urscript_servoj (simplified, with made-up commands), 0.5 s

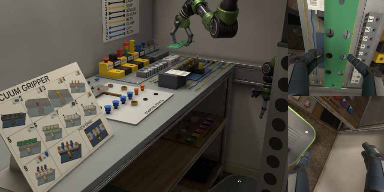R joints 14 -34 74 14 -48 16, 147 -236 720, 44 -24 -87, 64 -60 49, 126, tips 0 -75 146, 12 74 147, -12 74 147. L joints -31 11 98 -28 -80 -137, 529 6 1058, 0 0 -100, 97 24 0, 56, tips 0 37 145, 12 -37 146, -12 -36 147. Torso joints 823. Base. Camera -627 1491 1440, 65 -67 -35, -72 -70 1
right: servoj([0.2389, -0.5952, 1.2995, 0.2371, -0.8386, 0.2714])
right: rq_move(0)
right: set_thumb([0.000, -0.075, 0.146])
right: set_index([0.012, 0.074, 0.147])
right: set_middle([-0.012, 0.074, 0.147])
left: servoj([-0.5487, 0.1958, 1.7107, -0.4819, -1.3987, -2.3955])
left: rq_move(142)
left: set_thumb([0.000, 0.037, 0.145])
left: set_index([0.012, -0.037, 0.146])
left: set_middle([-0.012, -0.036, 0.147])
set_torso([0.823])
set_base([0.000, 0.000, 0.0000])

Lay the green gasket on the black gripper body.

right: servoj([0.2289, -0.5953, 1.2997, 0.2393, -0.8372, 0.2794])
left: servoj([-0.7707, 0.2550, 1.4635, -0.5846, -1.3651, -2.1039])
left: rq_move(172)
left: set_thumb([0.000, 0.030, 0.144])
left: set_index([0.012, -0.032, 0.146])
left: set_middle([-0.012, -0.031, 0.146])
